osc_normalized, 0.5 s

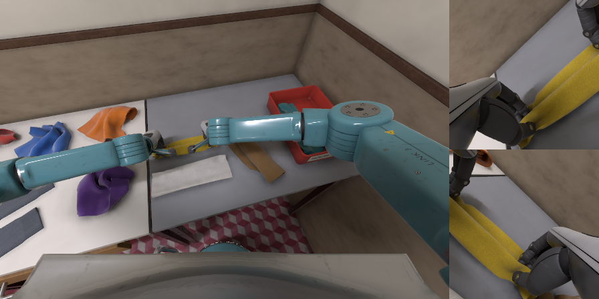R 522 58 15, 2 3 -100, 96 28 3, 2, tips 16 40 123, 21 57 124, 4 58 124. L 480 230 15, 4 -2 -100, -97 -24 -4, 3, tips 16 -39 123, 21 -57 125, 4 -59 124. Base. Head 0 57. Camera 142 0 554, 54 0 -84, 0 -100 0

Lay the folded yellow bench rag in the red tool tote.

[-0.001, 0.000, 0.130, 0.000, 0.000, 0.000, 1.00, 0.000, 0.000, 0.000, 0.000, 0.000, 0.000, 0.000, 0.000, 0.000, 0.000, -0.003, 0.129, 0.000, 0.000, 0.000, 1.00, -0.001, -0.006, -0.004, 0.002, 0.007, -0.004, 0.000, 0.000, 0.000, 0.000, 0.000, 0.000, 0.000, 0.000]
